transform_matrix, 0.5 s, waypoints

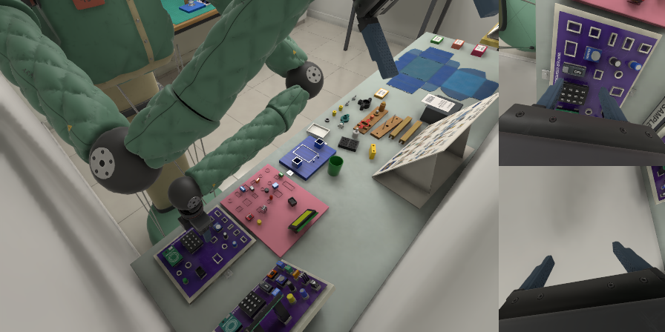R 863 149 1493, 78 -27 -57, -58 5 -81, 110. L 530 -90 854, 0 0 -100, 100 9 0, 66. Camera 982 -191 1649, -53 37 -76, 63 78 -6
right matrix: -0.243 -0.582 0.776 0.863 -0.962 0.045 -0.268 0.149 0.121 -0.812 -0.571 1.493; gripper: 0.110
left matrix: -0.090 0.996 0.003 0.530 0.996 0.090 -0.002 -0.090 -0.002 0.003 -1.000 0.854; gripper: 0.066

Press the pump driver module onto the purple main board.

right matrix: -0.244 -0.582 0.776 0.863 -0.962 0.045 -0.269 0.150 0.122 -0.812 -0.571 1.492
left matrix: -0.071 0.997 0.003 0.562 0.997 0.071 -0.003 0.052 -0.003 0.002 -1.000 0.854; gripper: 0.033
